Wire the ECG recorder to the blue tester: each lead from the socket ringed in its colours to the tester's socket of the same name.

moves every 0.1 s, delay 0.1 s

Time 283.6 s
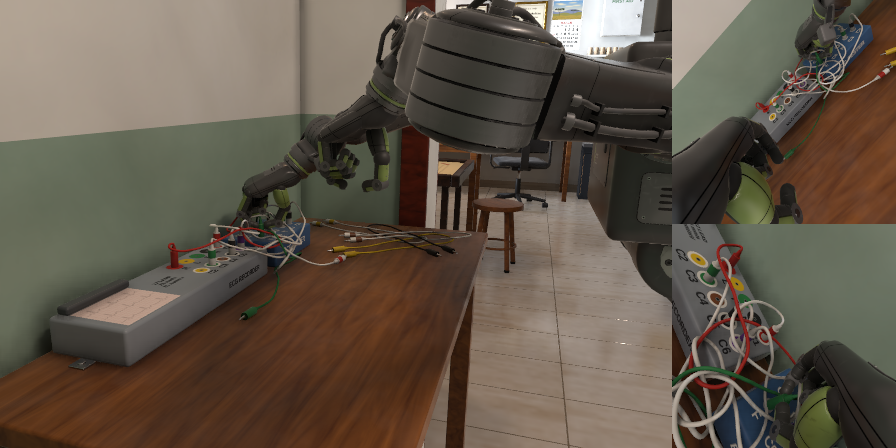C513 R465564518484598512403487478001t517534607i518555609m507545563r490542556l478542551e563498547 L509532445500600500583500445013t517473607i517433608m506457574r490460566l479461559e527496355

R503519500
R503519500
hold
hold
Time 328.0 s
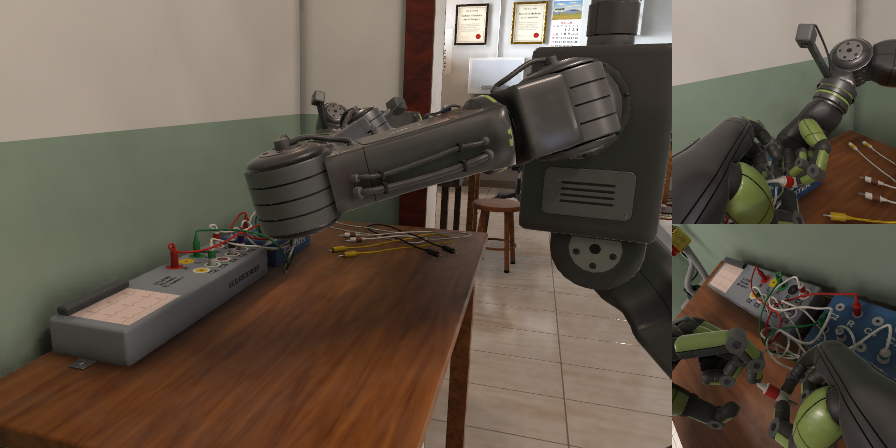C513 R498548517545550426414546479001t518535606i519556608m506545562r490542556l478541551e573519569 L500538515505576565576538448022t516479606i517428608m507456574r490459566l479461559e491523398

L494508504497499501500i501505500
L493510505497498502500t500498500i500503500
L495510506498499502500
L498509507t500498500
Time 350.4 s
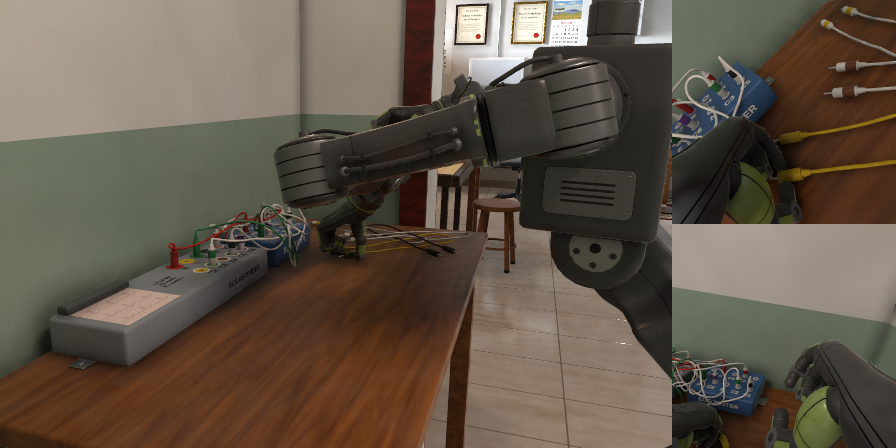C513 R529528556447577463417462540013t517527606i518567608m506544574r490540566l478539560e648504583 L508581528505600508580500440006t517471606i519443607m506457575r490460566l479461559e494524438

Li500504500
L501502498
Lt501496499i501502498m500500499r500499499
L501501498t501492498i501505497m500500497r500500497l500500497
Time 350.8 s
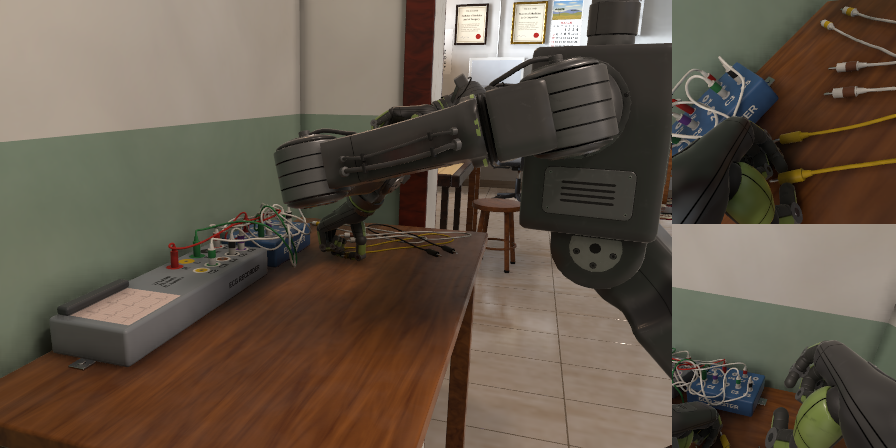C513 R529528556447577463417462540013t517527606i518567608m506544574r490540566l478539560e648504583 L508581528505600508580500440005t517472606i519446608m506457574r490460566l479461559e494524438

Lt501490497i502507496m500500497l501500497
L500501499t500493497m500500497r500500497
Lt500493496i501510495m500500497r500500497l501499497
Lt500494497m500500497r500500497
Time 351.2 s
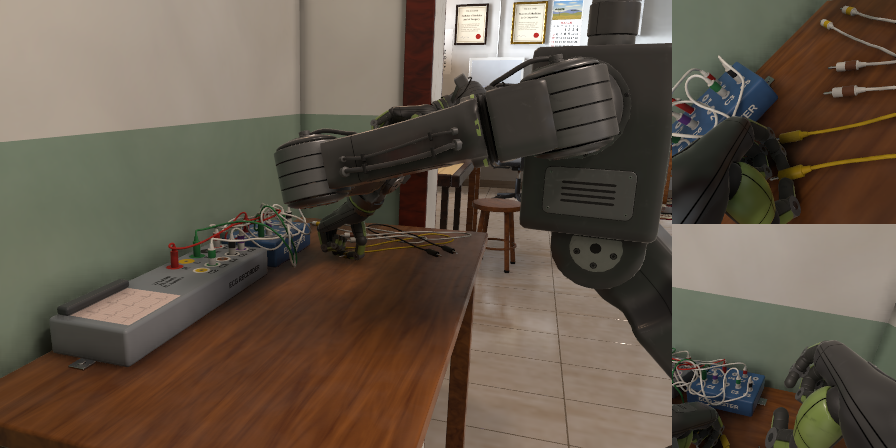C513 R529528556447577463417462540013t517527606i518567608m506544574r490540566l478539560e648504583 L508581527505600507580500440001t518467606i521446607m506457571r490460562l479461557e494524438

Lm500500497r500500497l500500498
Lm500500497r500500497l500500498
L501501499
Lm500500497r500499498l500499498
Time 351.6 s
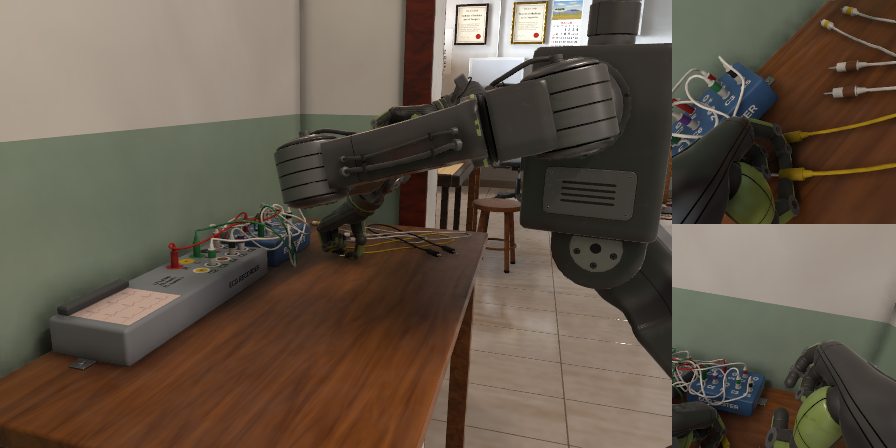C513 R529528556447577463417462540013t517527606i518567608m506544574r490540566l478539560e648504583 L508581527505600508580500440000t517466606i524446608m506457567r491460559l479460553e494524438

hold
Lt502494496m500499497
Lr499499499l500499499
Rt500494501i499506500 L501499499
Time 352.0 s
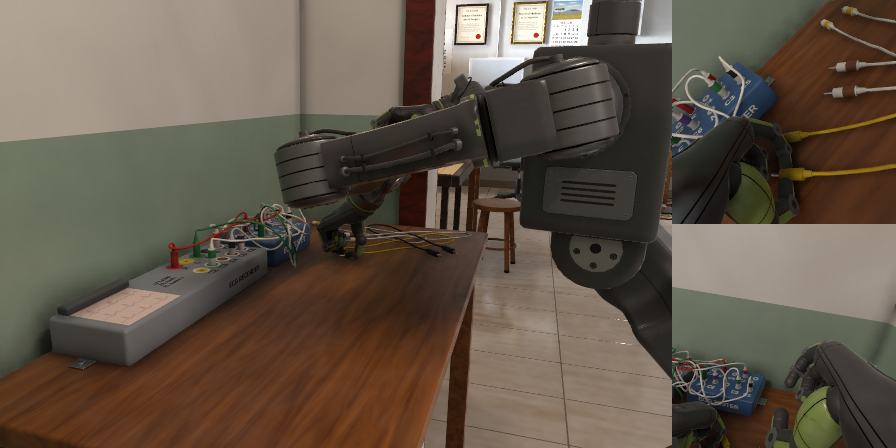C513 R529528556447577463417462540013t517527606i518567608m506544574r490540566l478539560e648504583 L508581527505600507580500440000t518466606i524446608m506456564r491459557l479459552e494524438

L501497499
L500491499t502494496m500499499r500498499
Rt500498500i500501500 L500482499500500499500
L499473499501501495500t502494496i496511493
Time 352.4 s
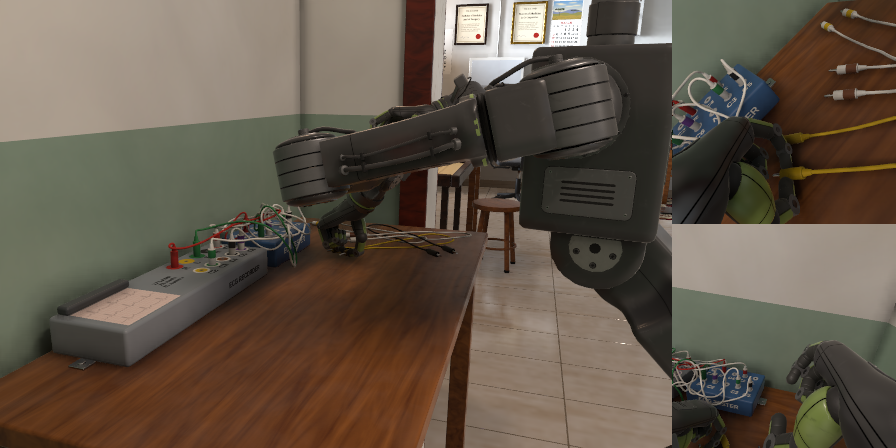C513 R529528556447577463417462540022t517521607i517573608m506544574r490540566l478539560e648504583 L508579528506600507580500440001t518466606i525446608m506455563r490458556l478458551e494523438

L499466500501502489500
R499500496 L498464501501503483500
R496502492 L497464503502505477500
R490505485 L497470503502506472500
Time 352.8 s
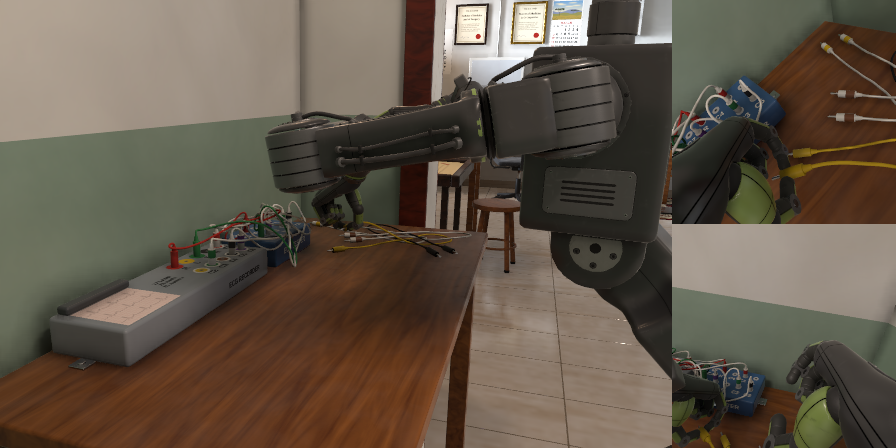C513 R528528555447577463417462540022t517521607i517572608m506544574r490540566l478539560e648504583 L508565528525597508576486437001t520466606i522445609m506455562r490457556l478458551e492518435

R484509477 L497477503502507470500
R480512469 L497484503502506471500
R477514463500500501500 L497486504501506472500
R477514463 L499486503500506474500
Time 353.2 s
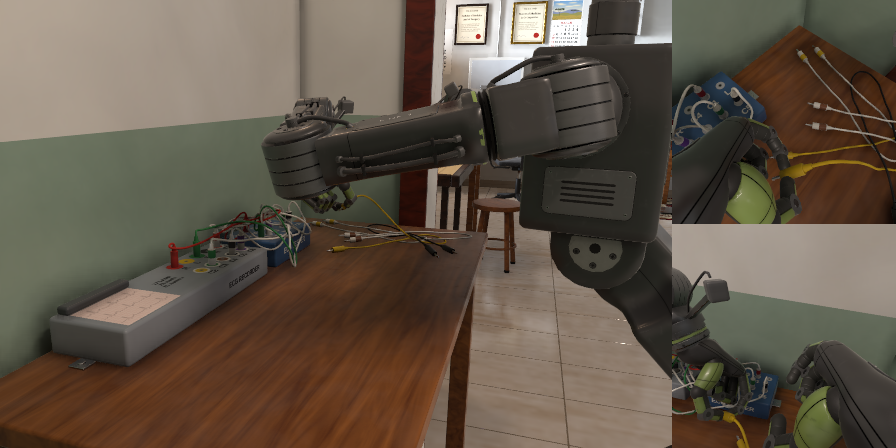C513 R521533545447577463417462540022t517521607i517572608m506544574r490540566l478539560e638508586 L508555530563577506557458430001t520466606i522445609m506455562r490457556l478458551e491519433

R479513467 L500485503500505477500
R484510473 L500486502500503483500e504500512
R489507481 L501490501500502489500
R494503489 L501494499500501494500
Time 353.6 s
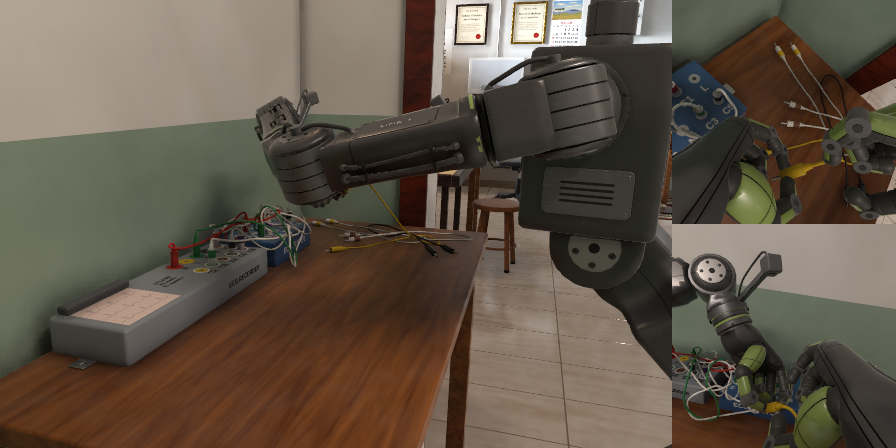C513 R513538532447576463417462540022t517521607i517572608m506544574r490540566l478539560e621517586 L508549531583555500538443427001t520466606i522445609m506455562r490457556l478458551e493521438

L501497499
L501498499500500499500
hold
hold
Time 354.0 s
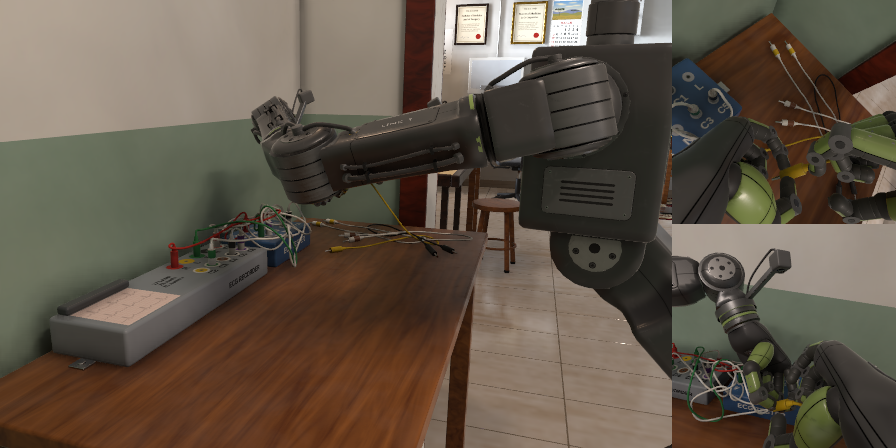C513 R512539531447576463417461540022t517521607i517572608m506544574r490540566l478539560e618519586 L509548532586552500535442426001t520466606i522445609m506455562r490457556l478458551e494521439

hold
hold
L500499498
hold
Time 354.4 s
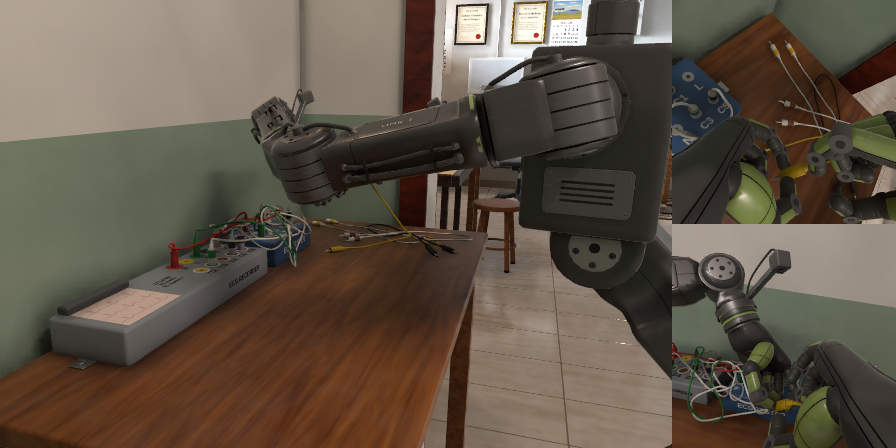C513 R512539531447576463417462540022t517521607i517572608m506544574r490540566l478539560e618519586 L509548532586552500535442426001t520466606i522445609m506455562r490457556l478458551e494521439

R500500499t500505500i500495500
R498502501499499499500 L500499499
R495505504499498499500i500495500
R493508507499497498500t500502500i500497500
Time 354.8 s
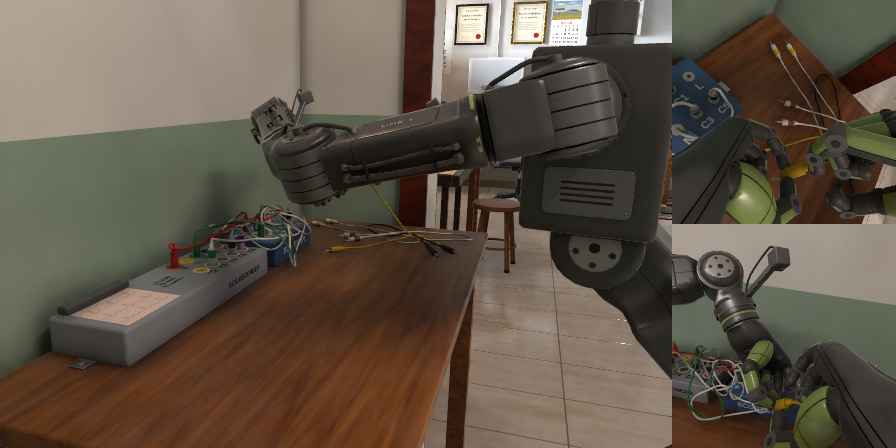C513 R511540532448576462416463540016t517525607i517568608m506544574r490540566l478539560e618519586 L508548531586552500535442426001t520466606i522445609m506455562r490457556l478458551e494521439

R492510506498497497500t500502500e497496501
R493508502499498498500t500502500e496498501
R494507497t500499499i500498499e494502500
R496505496t500499500i500499500
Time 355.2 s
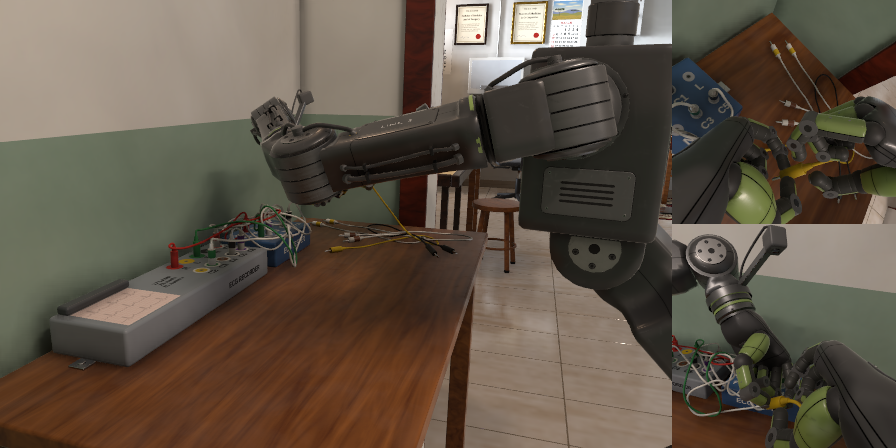C513 R508544534451577459414466537012t517528607i517566608m506543574r490540566l478539560e617518586 L508548532586552500535442426001t520466606i522445609m506455562r490457556l478458551e494521439

R498503496500500500500t500501499i500498499l501500499 Lt501494497i499511493
Rt501506498i501495498m500500498r500500497l501501498
Rt501501500i500501500m500500499r500500499l500500499
Rt500500501m500500501r500500501l500500501
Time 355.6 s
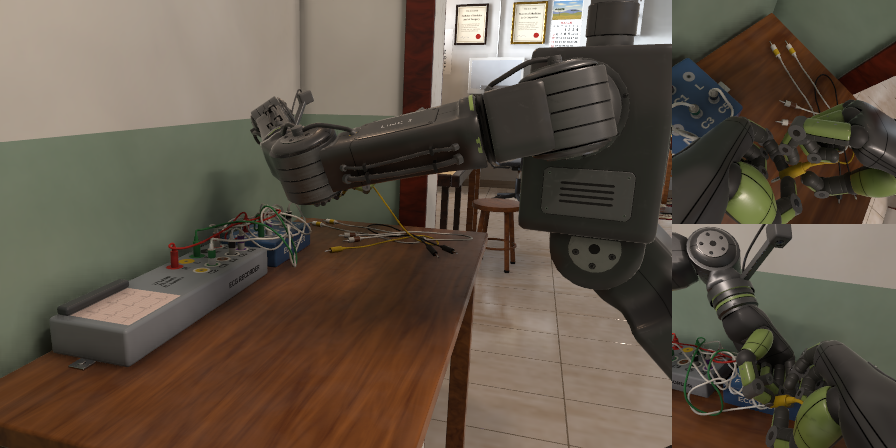C513 R507545533451577459414466537008t517530605i518563606m506544573r490540565l479539559e616519586 L508548531586552500535442426001t520466607i519445608m506455562r490457556l478458551e494521439

Rl500500501
Ri500501501m500500502r500500501
Rt500505500i500496501m500500501
Ri500495500
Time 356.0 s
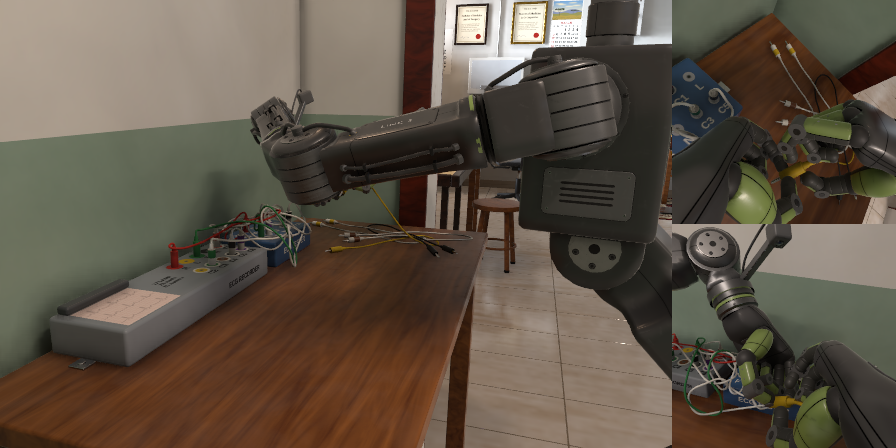C513 R507545533451577459414466537011t517529607i518566608m506543574r490540566l479539560e616519586 L508548531586552500535442426001t521467607i519445608m506455562r490457556l478458551e494521439

Ri500495500
Rt500497500i501494500
Ri501495500
Ri501495500
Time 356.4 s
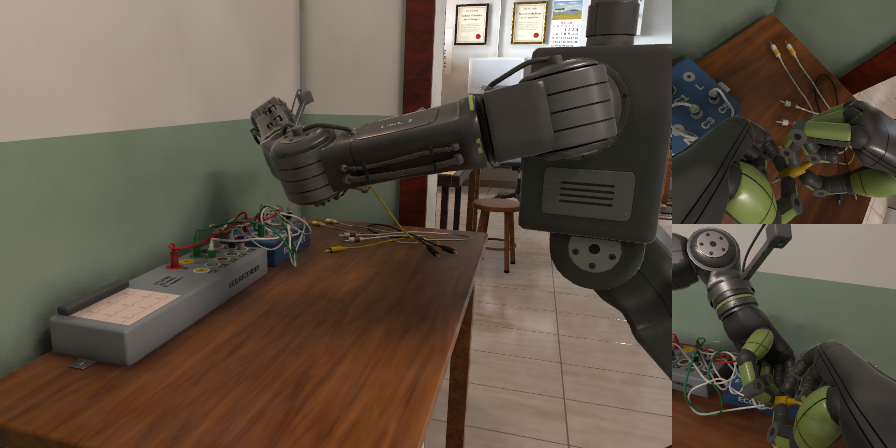C513 R507545533451577459414466537006t517531607i518559608m506544574r490540566l479539560e616519586 L508548531586552500535442426001t521467607i519445608m506455562r490457556l478458551e494521439

Ri500495500
Ri500495500
Ri500495499 Lt499494496i502510494
Rt501504499i501497498m500500499
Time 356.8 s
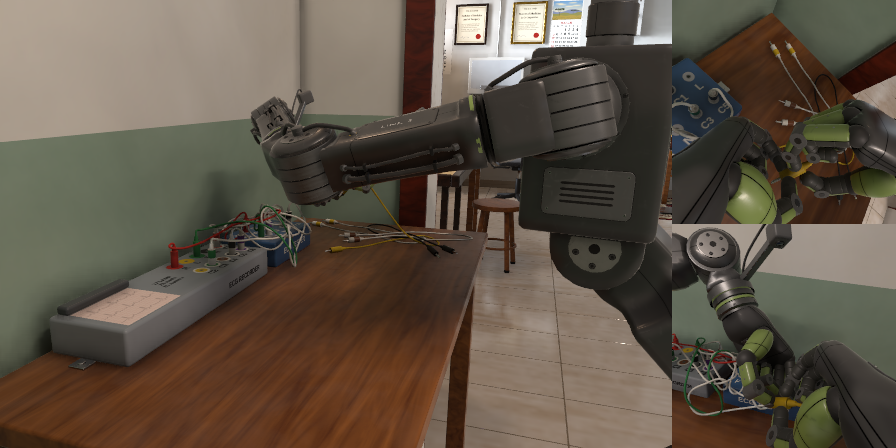C513 R507545533451577459414466537005t517529607i519554609m506543575r490540566l479539560e616519586 L508548531586552500535442426002t521467607i519446608m506455562r490457556l478458551e494521439

Rt501511496i502491494m500500497r500500498l500500498
Rt502517492i504485489r500500497l501500497
Rt502521488i504480485m500500497r500500497
Rm500500497r500500497l501501497
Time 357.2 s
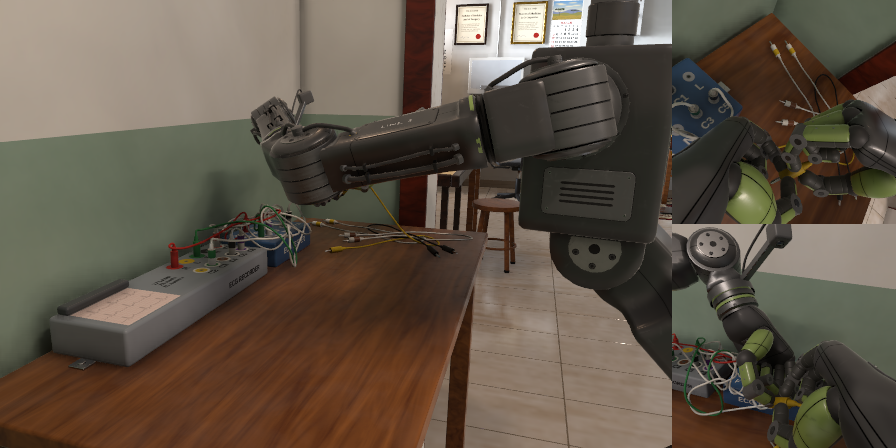C513 R507545533451577459414466537002t518532607i519555609m506544572r490540564l479539557e615519586 L508548532586552500535442426001t520467606i519445608m506455562r490457556l478458551e494521439

R500499499t502521487i505479484m500500497r500500497
Ri505478483m500500497r500500497l500500498
Rm500500497r500500497l500500498
R499500498
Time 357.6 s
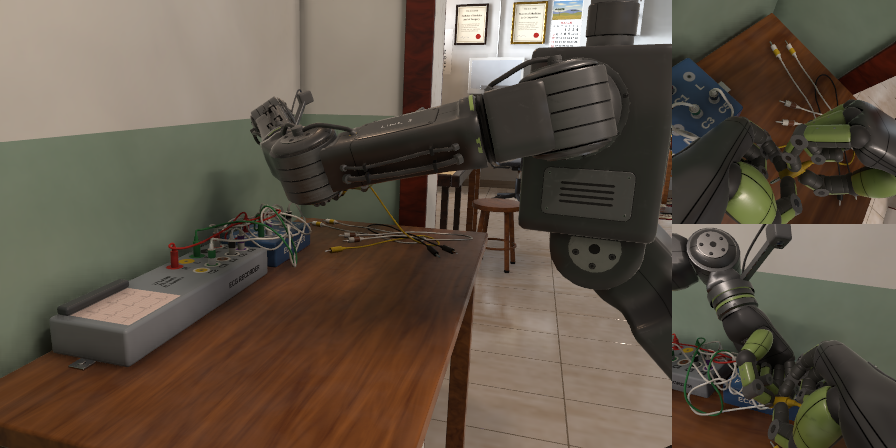C513 R507545533451577459414466537001t518533608i519555610m506544569r490540560l479540555e616519586 L508548531586552500535442426001t520466606i519445608m506455562r490457556l478458551e494521439

Rt502521486m500500497r500501497l500501498
Lt498495497
hold
Rm500500497r500501499l500501499
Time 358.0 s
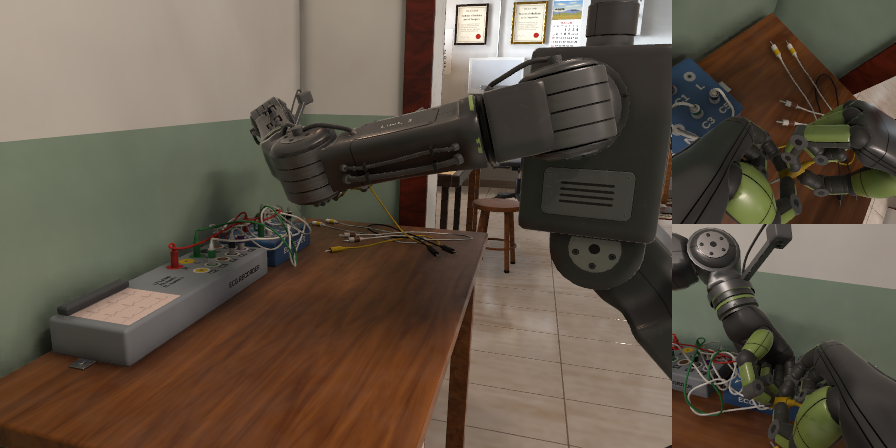C513 R506545533451577459414466537002t518533608i519555610m506544567r490541557l478541552e615519586 L508548531586552500535442426001t520466606i519445608m506455562r490457556l478458551e494521439

hold
Rt502521488
Rt501514493i503487490m500500502r500500502l500500501
Rt500504497i500501496m500498504r500499506l500499503
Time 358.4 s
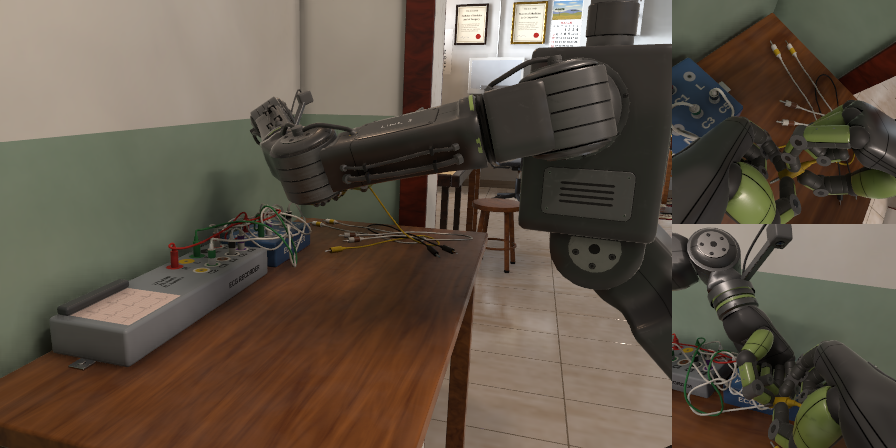C513 R507545533451577459414466537002t518533608i519555610m506545564r490542557l478542552e615519586 L508548531586552500535442426001t519466606i519445608m506455562r490457556l478458551e494521439

Rt500497500i499509498m500499508r500499505l500499505
R500500499t500496500i499510498m500500508l500499504
Rt500495501m500501507r500500502
Rt500497499i500503500m499501505r500500502l500500502
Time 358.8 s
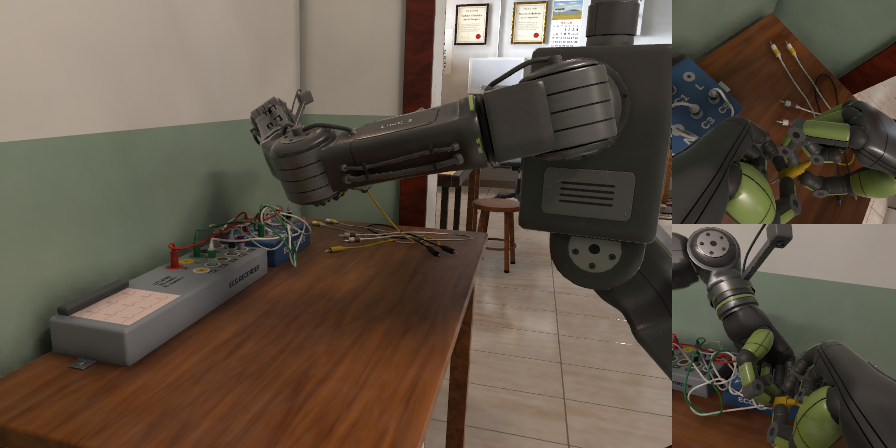C513 R507545533451577459414466537008t518530607i518564607m507543572r490540562l478540556e615519586 L508548532586552500535442426001t519466606i519445608m506455562r490457556l478458551e494521439

Rt500500499m499500504r500500502
Ri500499500m500500501r500500502
Rm500500499r500500502l501499502
hold
R501500500l501499501
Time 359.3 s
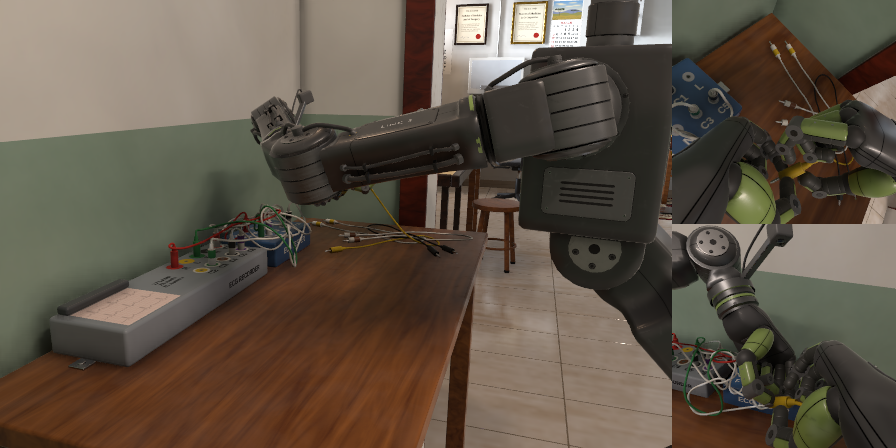C513 R506546533451577459414466537010t518529606i518565608m506544575r490540565l478540558e615519586 L508548532586552500535442426001t519466606i519445608m506455562r490457556l478458551e494521439

R501500501
hold
hold
Rt500502500i500498500
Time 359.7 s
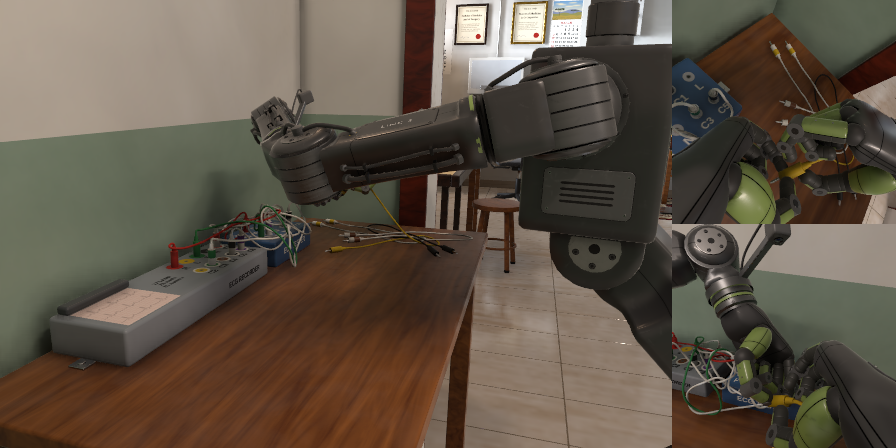C513 R507546533451577459414466537009t518530606i518564607m506544574r490540566l479539559e616519586 L508548532586552500535442426001t519466606i519445608m506455562r490457556l478458551e494521439

Rt500505500i501495500 Lt497495497i502511493
hold
Rt500499500i501495500
Ri500495500
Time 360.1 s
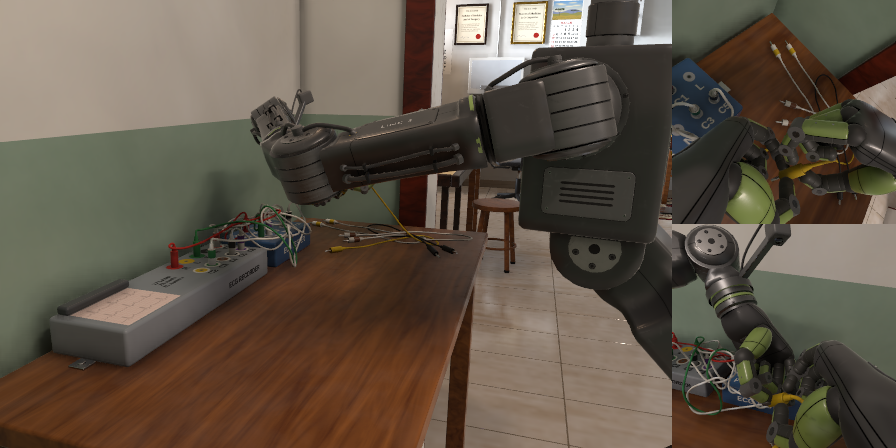C513 R507546533451577459414466537005t518532607i518561608m506544574r490540566l479539559e616519586 L508548532586552500535442426001t518466606i522445609m506455562r490457556l478458551e494521439

Ri500495500
Ri500495500 Lt502495497
Ri501495500
Rt500501499i500499499
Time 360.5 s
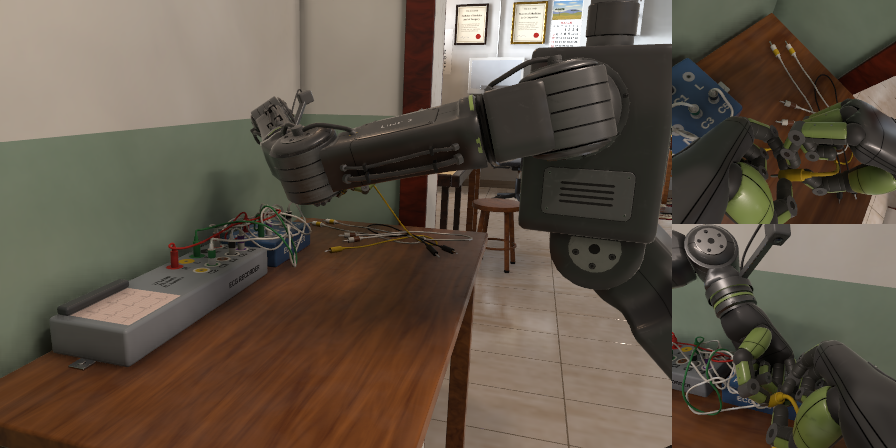C513 R507546533451577459414466537004t518530607i519555608m506544574r490540566l479539559e616519586 L508548532586552500535442426001t516466607i522446608m506455562r490457556l478458551e494521439

Rt500508497i501495497m500500499r500500499l500500499
Rt501513494i502491493m500500497r500500497l500500497
Rt501509496i502492495l501500497
Rt501509496i502491495m500500497r500500497
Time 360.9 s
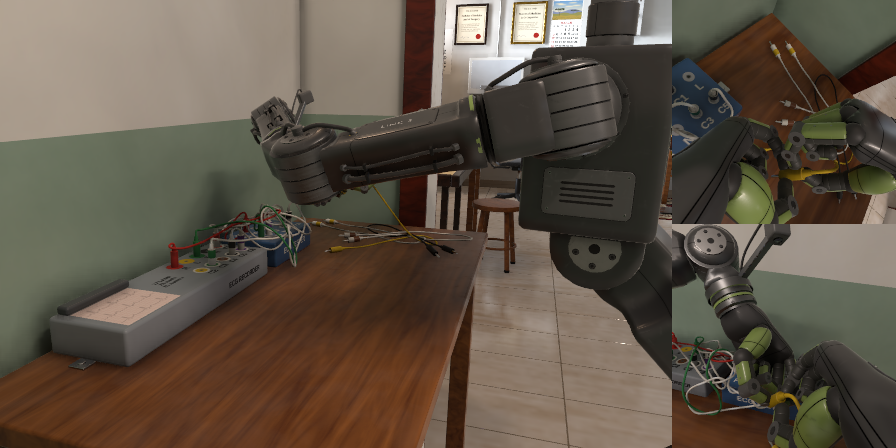C513 R507546533451577459414466537001t518533606i519554608m506544573r490540565l479539558e616519586 L508548532586552500535442426001t517466607i522446608m506455562r490457556l478458551e494521439

Rt501508496m500500497r500500497l501501498
Ri500489493m500500497l500500498
R500499498m500500497r500500497l500500498
R500500498m500500497r500500497l500500498 Lt503495497i499511493
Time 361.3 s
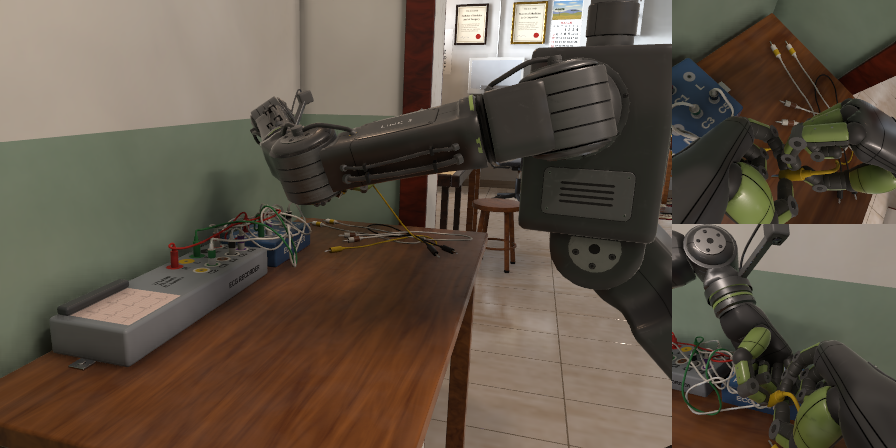C513 R507546533451577459414466537000t517534607i519554608m506544569r490540561l479540555e616519586 L508548531586552500535442426001t516466607i522446608m506455562r490457556l478458551e494521439

Rt502510496i502492496m500500497l500501498
R500499496t502510496i502491496m500500497r499501498l500501498
Rt502512494i502489494l500501498
Rt503515492i503486491m500501498r500501498
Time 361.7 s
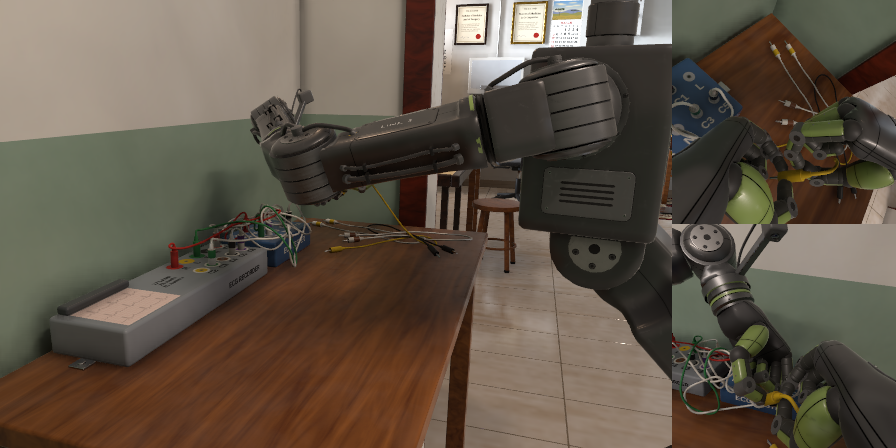C513 R506547534451577459414466538000t517538605i520549606m506544565r490540558l479540553e616520586 L508547531586552500535442426002t516467607i519446609m506455562r490457556l478458551e494521439

Rt503518489i504484488r500501499l500501499
Rt503519488i504483487 Lt504493496i502510494
Rr500502499
Ri504483486
